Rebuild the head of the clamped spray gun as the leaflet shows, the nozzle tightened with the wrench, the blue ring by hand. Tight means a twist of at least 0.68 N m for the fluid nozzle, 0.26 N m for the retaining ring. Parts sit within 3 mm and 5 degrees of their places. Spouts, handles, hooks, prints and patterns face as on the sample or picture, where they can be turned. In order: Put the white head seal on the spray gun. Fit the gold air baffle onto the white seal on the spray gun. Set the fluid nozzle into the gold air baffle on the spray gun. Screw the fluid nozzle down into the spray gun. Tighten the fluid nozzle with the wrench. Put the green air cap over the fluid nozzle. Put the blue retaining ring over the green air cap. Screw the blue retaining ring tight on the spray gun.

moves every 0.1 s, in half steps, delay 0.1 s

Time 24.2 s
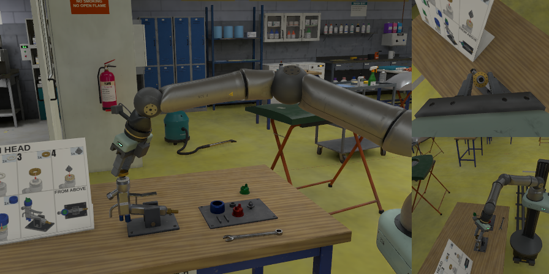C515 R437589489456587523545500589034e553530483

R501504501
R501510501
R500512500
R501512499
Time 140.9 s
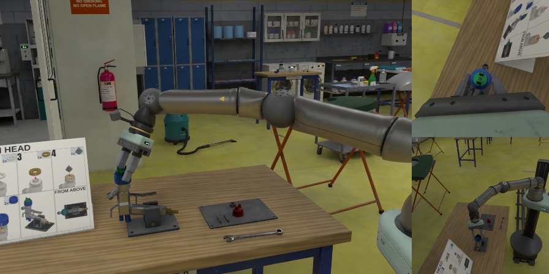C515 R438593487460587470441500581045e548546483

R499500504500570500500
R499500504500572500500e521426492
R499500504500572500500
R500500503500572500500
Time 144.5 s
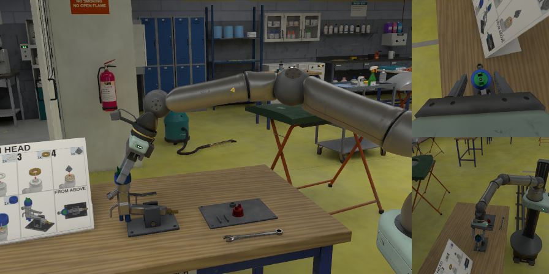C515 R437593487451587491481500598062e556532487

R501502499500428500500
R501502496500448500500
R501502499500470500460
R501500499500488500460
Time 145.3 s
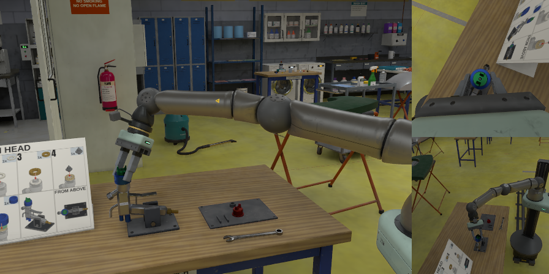C515 R438593487464587465430500572045e544548478

R497500503500548500500
R497500503500564500500
R499500504500570500500
R499500504500572500500
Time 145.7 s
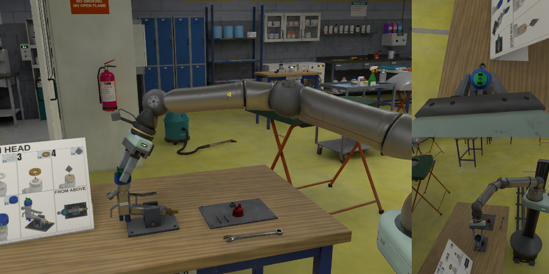C515 R438594487455587479457500590045e553540487

R499500504500572500500
R499502504500572500500
R500502503501572499500
R500502503500572500500
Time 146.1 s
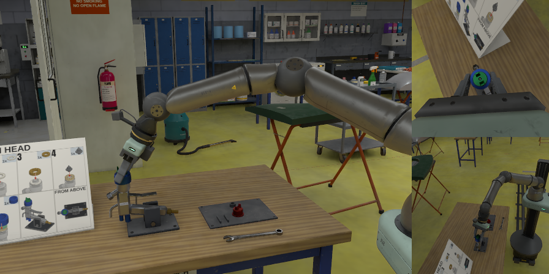C515 R438594488451587509518500598045e555525483

R500502503500572500500
R500502503501572499500
R501502501499572499500
R503502503500572500500
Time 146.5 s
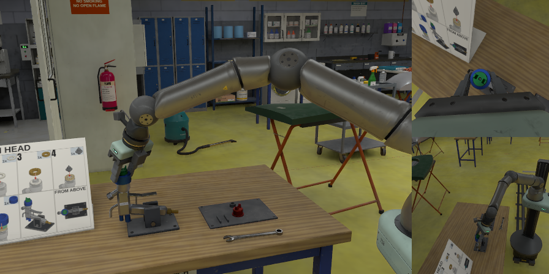C515 R438594489463587534567500574045e548519468

R503502503500574500500
R501502501499574499500
R501502501499562499500
R500502500500544500500
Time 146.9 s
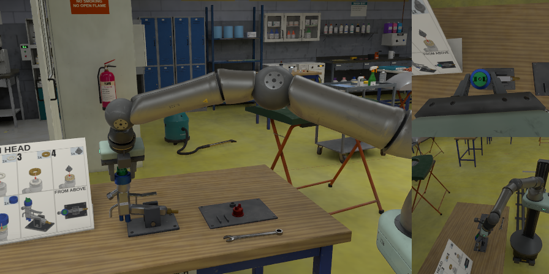C515 R439594490486587548596500528045e537528455

R500502500500526500517
hold
hold
hold
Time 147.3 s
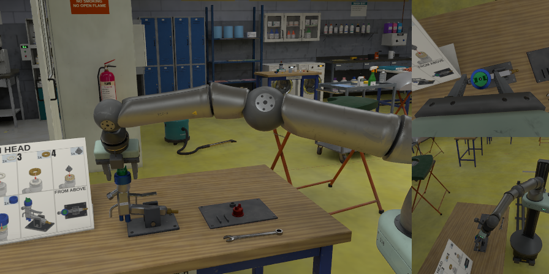C515 R439594490494587550599500511062e532539449

R500500500500488500500
R499500499500468500500
R500498500500448500500
R499500499500430500500
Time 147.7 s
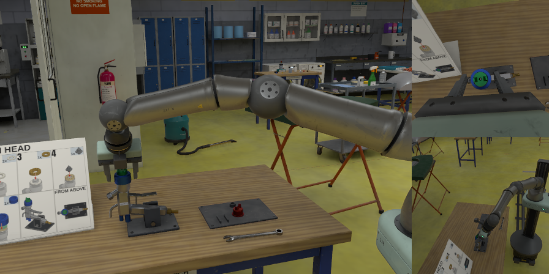C515 R438594490488586549597500523062e535533453

R497500497500420500500
R496500496499418499500
R496500496499418499500
R497500497499418501500
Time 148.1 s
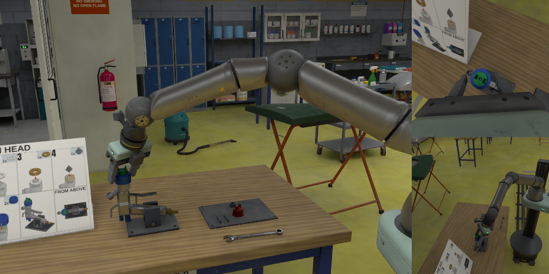C515 R438594489462587532563499578062e546520466

R500498497499416501500
R500500497497416500500
R497502497497418500500
R499502499500418500500
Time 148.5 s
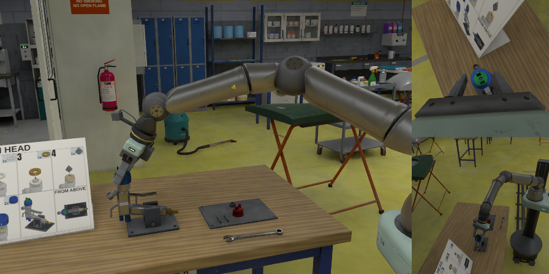C515 R438594488450587502504500600062e555524482

R500500497500416500500
R500500497500416500500
R501502496500428500500
R503504497500448500500
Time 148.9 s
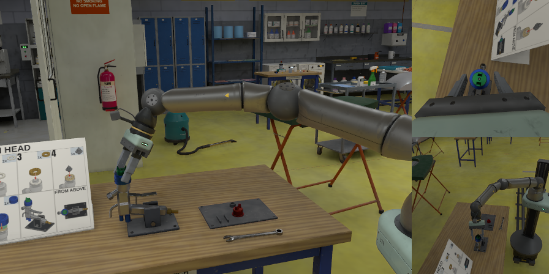C515 R438593488459587473445500583062e552541486

R501502499500470500460
R501500499500488500460
R501500499500498500460
R499500501501500501490
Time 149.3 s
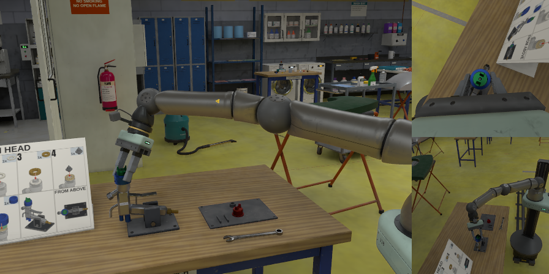C515 R438594487465587465430501571045e544548479

R499500501501510501490
R497500503501528501490
R497500503501546501500
R497500503500562500500
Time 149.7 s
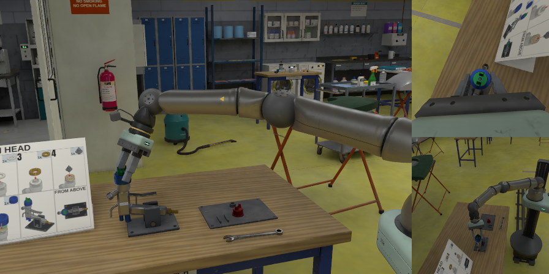C515 R438594487460587470441500581045e548546483

R499500504500570500500e539428516
R499500504500572500500
R499500504501572499500
R500500503501572499500
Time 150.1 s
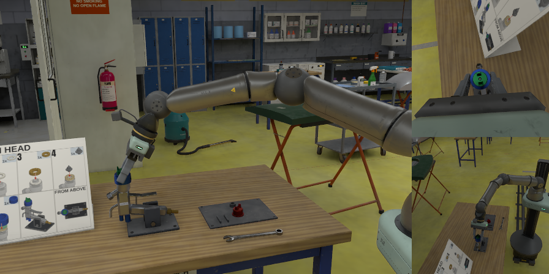C515 R437594488450586495490500600045e556532487

R500502503501572499500
R500500503501574499500
R500500503501572499500
R501500501501572499500
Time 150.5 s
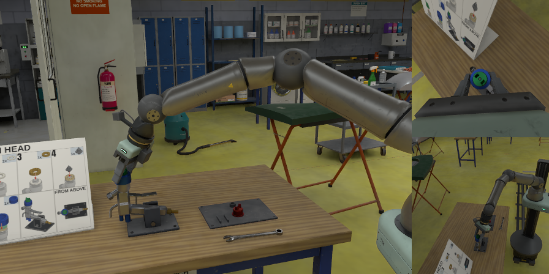C515 R438594489455586522545500589045e552520475

R503500503501572499500
R501500501501572499500
R501502501501574499500
R501502501500574500500
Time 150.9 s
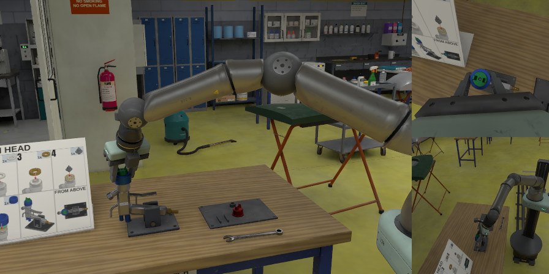C515 R438594489473587543585500552045e543521461

R501500501499562499500
R500500500500544500500
R500500500501526499500
hold
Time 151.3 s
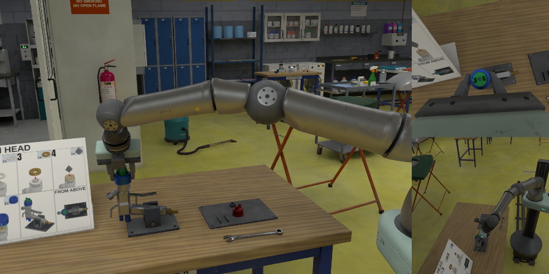C515 R439594490493587549599500513045e533535450

hold
hold
R499500499500500500517
hold
hold
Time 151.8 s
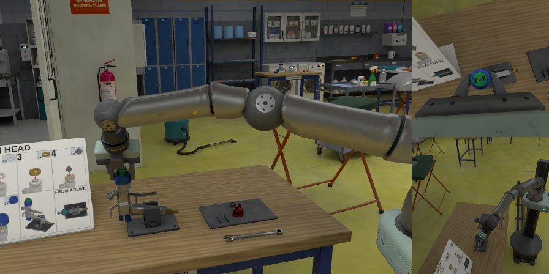C515 R439594490494587549599501511054e532539449

hold
R500500500501488499500
R499500501501468499500
R499498501500446500500
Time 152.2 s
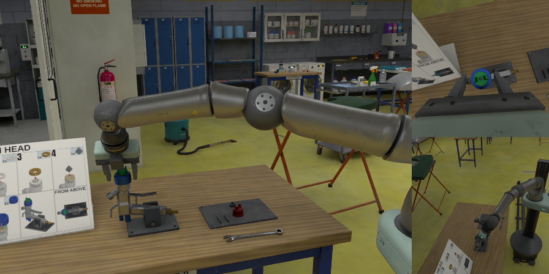C515 R438594489493586550599500515062e533537449

R499500499497430500500
R498500496497420500500
R496500496500416500500
R496500496500418500500
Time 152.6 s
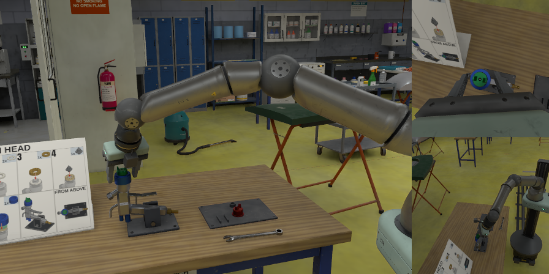C515 R438594489470587540580500561062e543521461

R498500496499418501500
R500500497499418501500
R499500499500418500500
R497500497499416499500
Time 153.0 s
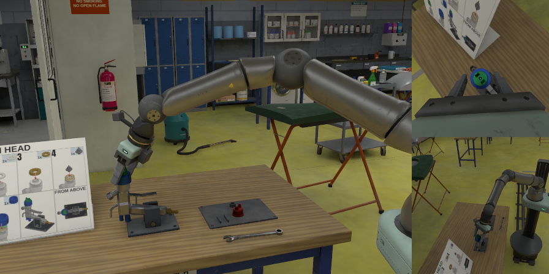C515 R438594488452586515528499596062e554520477

R500500497497416500500
R500502497499418501500
R500502497500418500500
R501502496500428500500
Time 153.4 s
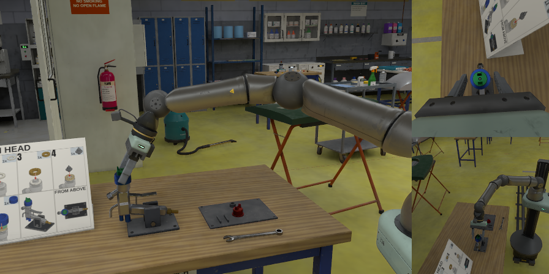C515 R438594488453587483465500594062e555537488

R503502497500448500500
R501500499500470500460
R500500497500488500460
R500502500501496501460
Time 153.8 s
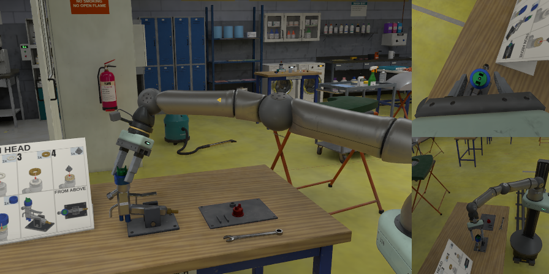C515 R438594487464586465431500572056e545547479

R500500503501500501490
R499500501501510499490
R497500503501528499490
R497500503501548501500
